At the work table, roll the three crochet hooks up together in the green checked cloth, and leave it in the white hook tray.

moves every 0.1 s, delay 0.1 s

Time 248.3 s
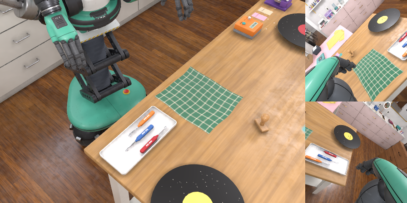C550 R440663438500600501558501419096t515488623i521606624m504606625r487607622l472604602e352641491 L523661498500600499442501581096t515512623i521394624m504394625r487393622l472396602e543652586

hold
B502500501
B507501504
B513501509
B520502513
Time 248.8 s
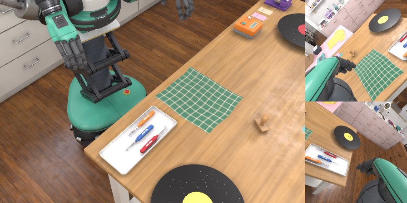C550 R441662437500600501559500419096t515488623i521606624m504606625r487607622l472604602e353641490 L524660498500600499441501581096t515512623i521394624m504394625r487393622l472396602e544652586

B526503517
B532504521
B535504524
L501500500 B538504525
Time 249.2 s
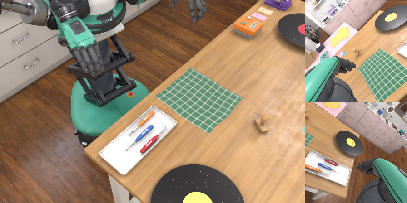C550 R457663430500600501563501422096t515488623i521606624m504606625r487607622l472604602e364641480 L536661495500600499437501578096t515512623i521394624m504394625r487393622l472396602e550652584

R500500500 B539505526
B540505526
B538504525
B535504523
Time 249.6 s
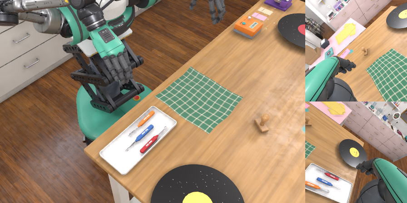C550 R478663421500600501568501427096t515488623i521606624m504606625r487607622l472604602e382641465 L553661491500600499432501573096t515512623i521394624m504394625r487393622l472396602e561652582

B531503521
B526503517
B520502513
B514502509
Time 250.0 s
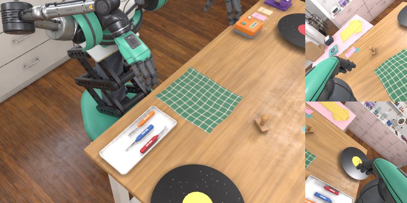C550 R495663416500600501572501431096t515488623i521606624m504606625r487607622l472604602e398641453 L567661490500600499428500569096t515512623i521394624m504394625r487393622l472396602e569652580

hold
hold
hold
hold
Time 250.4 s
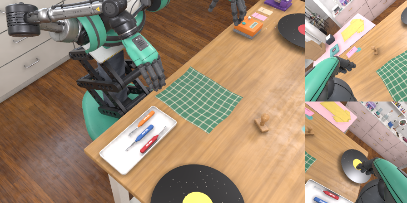C550 R499663415500600501573501432096t515488623i521606624m504606625r487607622l472604602e403641450 L569661490500600499427501568096t515512623i521394624m504394625r487393622l472396602e572652580

hold
hold
R505517505499500499500t500505501i500495501m500495500r500495500l500497502 L501506505499507500500t500495501i500505501m500505500r500505500l500503502
R509534510498500497500t500510501i500490501m500489500r500489500l500492504 L501512512499513500500t500490501i500510501m500511500r500511500l500508504
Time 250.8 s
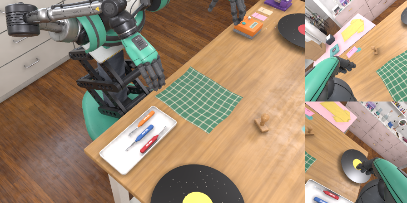C550 R499663415500600501573501432096t515488623i521605624m504606625r487607622l472604602e403641450 L569661490500600499427501569096t515512623i521394624m504394625r487393622l472396602e572652580

R513548515497499497500t500511501i500488501m500488500r500488500l500491504 L502518516498518500500t500489501i500512501m500512500r500512500l500509504
R516551516496499496500t500511500i500489500m500488500r500489500l501492504 L503518516498519500500t500488500i500512500m500512500r500512500l501508504
R516554516496499496500t500510501i500496501m500498500r500495500 L503519515498519500500t500488500i500511500m500512500r500512500l501506503
R516555516497499496500t500501500i500499500m500499500r500499500l500496502 L503519515498519501500t500488500i500511500m500512500r500512500l500509503
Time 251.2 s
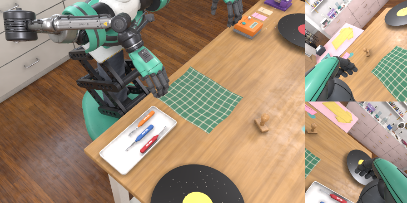C550 R504679419503600497573495432078t515500624i521592626m504593625r488594622l472595607e400644448 L570667495501600497443503582078t515500624i521408626m504407625r488406622l472405607e575659589

R515554516497499496500t500505500i500499500m500499500r500498500 L503519515498519501500t500495500i500501500m500501500r500506500l500508502
R515554516497499496500t501519499i500490500m500493500 L503519516498519501500t501483499i500508500m500503500r500505500l500508500
R516554516496499496500t500500499i500500499m500498500 L503519516498519500500t500497500i500504500m500504500r500503500l500499499
R516554515496499496500t500495500i500501500m500499500 L503519516498519500500t500498500m500505500r500503500
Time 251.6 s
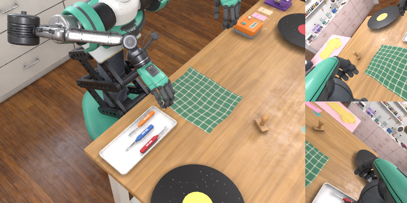C550 R511704426509599491574487433058t516514625i521586626m504589625r488590622l472591609e403646446 L571676502499600494470505595052t516484624i521418626m504415625r488418622l473418611e575668600

R514548514497499496500 L502518515498519500500t499499500i500502500m500501500l499501499e494513524
R511539512498500496500i500501500 L503518515498519501500t499501500i500501500m500502500l499502500
R506523508 L503518515498519501500l500503500
L503519515499519501500i500499500
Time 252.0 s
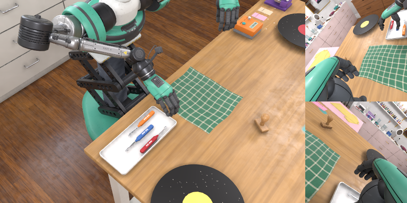C550 R517722431514598487573481434070t515504625i521589626m504589625r488590622l472591609e413646442 L573683507498600492496508600048t515484624i521421626m504419625r488420622l472417609e573674609

R500500500 L503519515498519500500
L503519516498519500500t500501500
L503519516498518500500
L503518515499519500500
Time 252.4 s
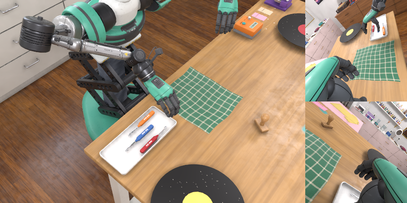C550 R517723431515598487573480434070t515504625i521589625m504589625r488590622l472591609e415646441 L574690513496599490519510598050t515485624i521421626m504421625r488420622l473418609e571679615

L503519515499519500500
L503519515498519500500
L503519515498519500500
L503518515498519500500
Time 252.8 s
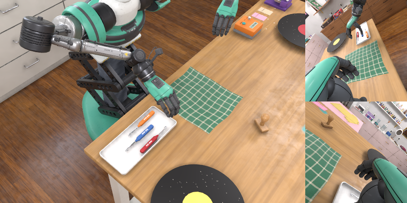C550 R517723431515598487573480434070t515504625i521589625m504589625r488590622l472591609e415646441 L575698519493599490544512589050t515485624i521421626m504421625r488420622l473418609e570682618

L502517514499517500500
L503515512499515500500
L501509507
L500503503500504500500
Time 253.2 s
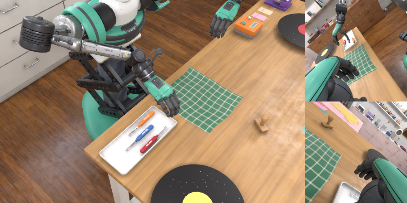C550 R517723431515598487573480434070t515504625i521589625m504589625r488590622l472591609e415646441 L576706525491599489565514574050t515486624i521421626m504421625r488420622l473418609e569684619

hold
L500499500500500500500
hold
R500507499
R500521498 L500500500
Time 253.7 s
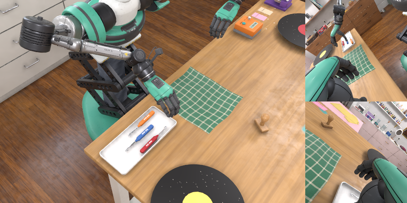C550 R517723431515598487573480434070t515504625i521589625m504589625r488590622l472591609e415646441 L576706525491599490566514574050t515486624i521421626m504421625r488420622l473418609e569684619

R500529497
R501527498
R501521499
R500518500
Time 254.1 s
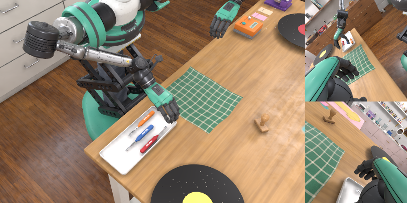C550 R517732430514598487573481434070t515504625i521589625m504589625r488590622l472591609e418650438 L576706525491599490566514574050t515486624i521421626m504421625r488420622l473418609e569684619

R499514500
hold
hold
hold
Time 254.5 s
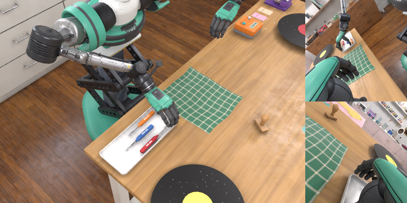C550 R517737430515598487573480434070t515504625i521589625m504589625r488590622l472591609e420653436 L576706525491599489566514574050t515486624i521421626m504421625r488420622l473418609e569684619

R497501504
R494500508
R490499510
R489499509t500498499
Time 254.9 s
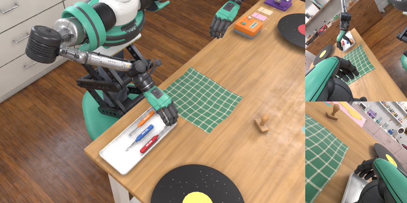C550 R516737432514598487573481434069t515506625i521589625m504589625r488590622l472591609e419653436 L576706525491599490566514574050t515486624i521421626m504421625r488420622l473418609e569684619

R491499500t500498499
R494499490t500499500
R497500483
R498500481
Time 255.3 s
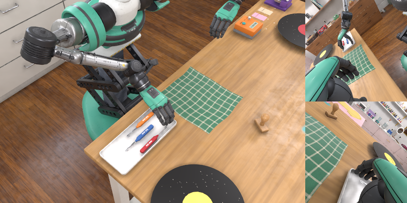C550 R513737431515598487573480434071t515504624i521589625m504589625r488590622l472591609e415654436 L576706525491599490566514574050t515486624i521421626m504421625r488420622l473418609e569684619

R498500481
R499497482t500501500
R499488488
R498478492
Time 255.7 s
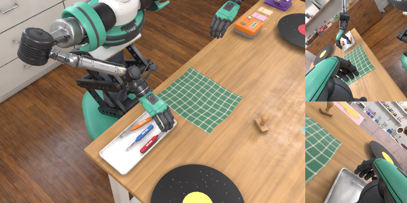C550 R512736424515598487573481434070t515504625i521589625m504589625r488590622l472591609e412655437 L576706525491599490566514574050t515486624i521421626m504421625r488420622l473418609e569684619

R488479483
R477487469e470506509
R470494459
R469495456
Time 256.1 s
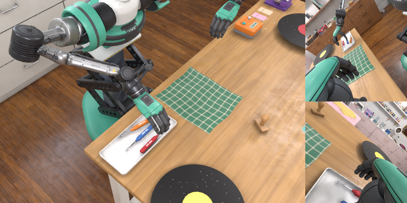C550 R506730415515598487573480434070t515504624i521589625m504589625r488590622l472591609e404655440 L576706525491599489566514574050t515486624i521421626m504421625r488420622l473418609e569684619

R469496457499501501500e476505511
R469495457499501501500e484496513
R469495457e491488513
R470495458e496485511
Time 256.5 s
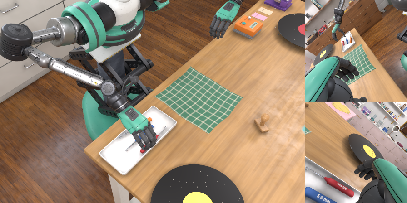C550 R494728398515598487573480434070t515504624i521589625m504589625r488590622l472591609e394657444 L576706525491599490566514574050t515486624i521421626m504421625r488420622l473418609e569684619

R473495463
R478496470
R487498482
hold
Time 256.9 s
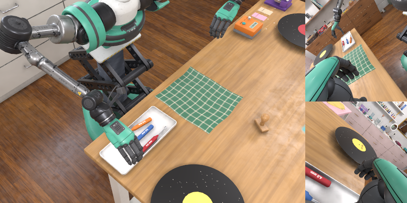C550 R484727385515598487573481434070t515504624i521589625m504589625r488590622l472591609e393652448 L576706525491599490566514574050t515486624i521421626m504421625r488420622l473418609e569684619

hold
hold
hold
hold
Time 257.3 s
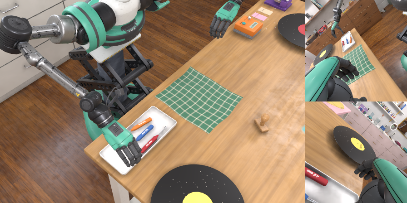C550 R484727384514598487573481434070t515504624i521589625m504589625r488590622l472591609e392652448 L576706525491599490566514574050t515486624i521421626m504421625r488420622l473418609e569684619

R502511502
R504521503
R504525503
R502520502
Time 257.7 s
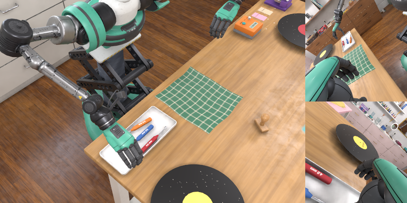C550 R484731385514598487573481434070t515504624i521589625m504589625r488590622l472591609e393654446 L576706525491599490566514574050t515486624i521421626m504421625r488420622l473418609e569684619

R504513505
R507506509e499510496
R510502511e500507497
R511500510
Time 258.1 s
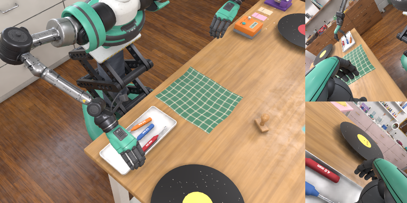C550 R486737387514598487573481434070t515504624i521589625m504589625r488590622l472591609e392660444 L576706525491599490566514574050t515486624i521421626m504421625r488420622l473418609e569684619

R514500502
R517500492
R522500487
R525500488
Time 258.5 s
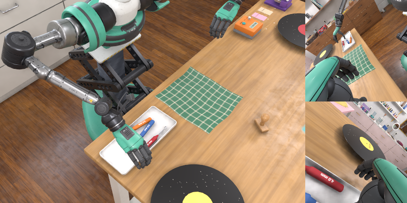C550 R493737387514598487573481434070t515504624i521589625m504589625r488590622l472591609e395663441 L576706525491599490566514574050t515486624i521421626m504421625r488420622l473418609e569684619

R524499497
R517499505
R509499509
R502499510
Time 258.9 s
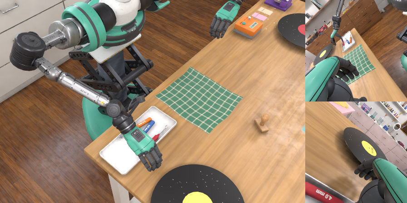C550 R501737386514598487573481434070t515504624i521589625m504589625r488590622l472591609e404661437 L576706525491599490566514574050t515486624i521421626m504421625r488420622l473418609e569684619

R499499510
R499499509
R501500502
R503500495
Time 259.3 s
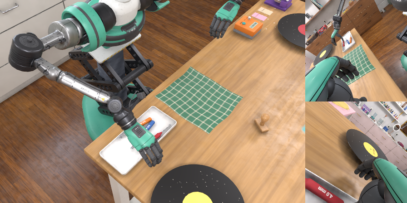C550 R501737389514598487572480434070t515504624i521589625m504589625r488590622l472591609e402662437 L576706525491599490566514574050t515486624i521421626m504421625r488420622l473418609e569684619

R505500491
R506500492
R508500499
R510500508
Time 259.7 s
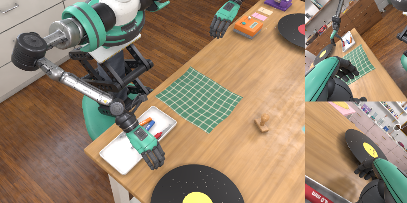C550 R503737386514598487573481434070t515504624i521589625m504589625r488590622l472591609e405660436 L576706525491599490566514574050t515486624i521421626m504421625r488420622l473418609e569684619

R511500514
R512499514
R512499514
R512500514
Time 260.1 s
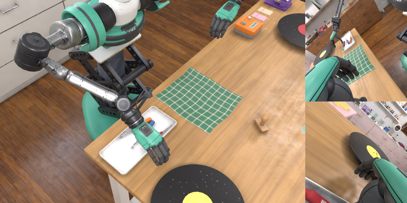C550 R508737391514598487572481434070t515504624i521589625m504589625r488590622l472591609e408660436 L576706525491599490566514574050t515486624i521421626m504421625r488420622l473418609e569684619

R511500514500499499500
R510500513
R502500512
R495498511
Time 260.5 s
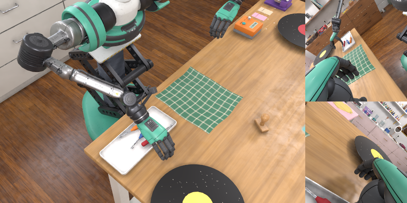C550 R512737396515598487573480434070t515505624i521589625m504589625r488590622l472591609e411660435 L576706525491599490566514574050t515486624i521421626m504421625r488420622l473418609e569684619

R493489506
R496480504501501501500t500497500i500503500m500503500r500503500l500503499
R493481513504503502500t500491500i500508500m500509500r500509500l500507497
R487488525507504504500i500508500m500508500r500508500l500507497
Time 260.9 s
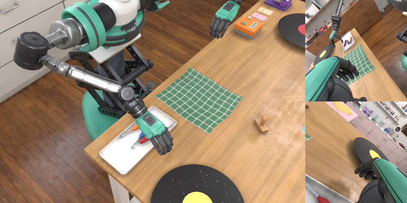C550 R510733398515598487572480434071t515504624i521590626m504590625r488590622l472592608e408659436 L576706525491599490566514574050t515486624i521421626m504421625r488420622l473418609e569684619

R481493534509505505500
R479494536510506506500e485495509
R482496532509506505500e487497507
R486497525507504504500e491497506
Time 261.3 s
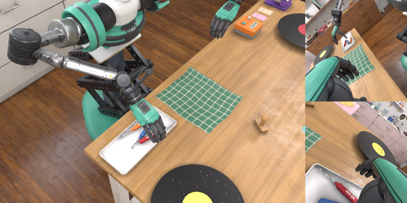C550 R503729413508600498568494427087t515496624i521598625m504598625r488598622l472598606e402657440 L576706525491599490566514574050t515486624i521421626m504421625r488420622l473418609e569684619

R492499514504502503500e495499503
Re499499501
hold
R500499500
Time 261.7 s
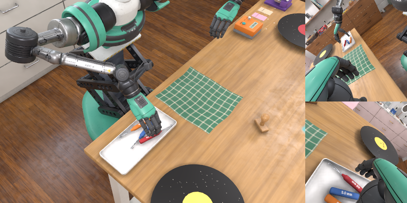C550 R500729418505600503566499425087t515495624i521598625m504598625r488598622l472598605e399657441 L576706525491599490566514574050t515486624i521421626m504421625r488420622l473418609e569684619

hold
hold
R503509503500498500500t500499500i500501500m500501500r500501500l500501500
R505518506500495500500
R505521506m500501500r500501500
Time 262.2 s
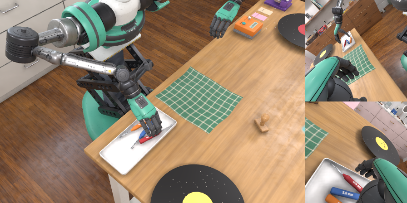C550 R500731418504600503567499426088t515495624i521599625m504598625r488599622l472599605e400657441 L576706525491599490566514574050t515486624i521421626m504421625r488420622l473418609e569684619

R502517503500498499500
R500514501
R499513500
R500508500
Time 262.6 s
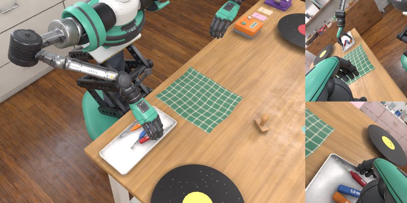C550 R501738420505600503570499428089t515494624i521599625m504599625r487599622l472599605e402658439 L576706525491599490566514574050t515486624i521421626m504421625r488420622l473418609e569684619

hold
R500500500
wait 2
R500501500
R500502500
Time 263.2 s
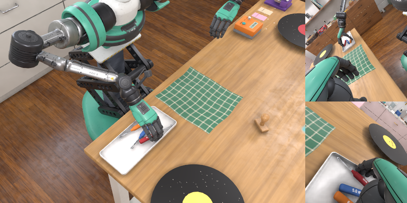C550 R501739419505600503570499428089t515494624i521599625m504599625r487599622l472599605e403659438 L576706525491599490566514574050t515486624i521421626m504421625r488420622l473418609e569684619

R500503500
hold
Rm500501500
R500502500501500501500
Rt500501500
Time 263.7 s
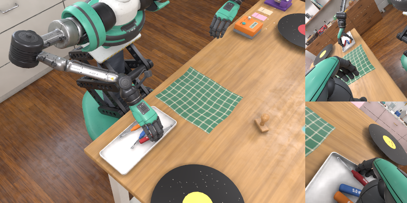C550 R502739419506600503570498428090t515494624i521599625m504598625r487599622l472599605e403659438 L576706525491599489566514574050t515486624i521421626m504421625r488420622l473418609e569684619

hold
R499502500
Rt500506500i500495500m500494500r500495500l500498501
R499501500t500511500i500489500m500488500r500489500l501494503
Rt500512500i500489500m500487501r500489500l501493503
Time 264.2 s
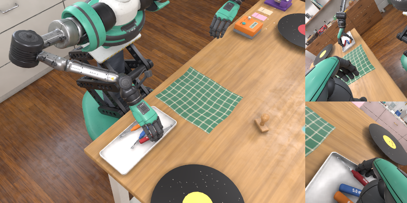C550 R502739419505600503570498428089t515495624i521599625m504599625r487599622l472599605e403659438 L576706525491599490566514574050t515486624i521421626m504421625r488420622l473418609e569684619

Rt500512500i500490500m500489501r500490500l500492503
R500501500t500506500i500499500m500499500r500495500l500492502
Rt500509500i500496500m500497500r500497500
Rt500512500i500494500m500495500r500496500l500494500
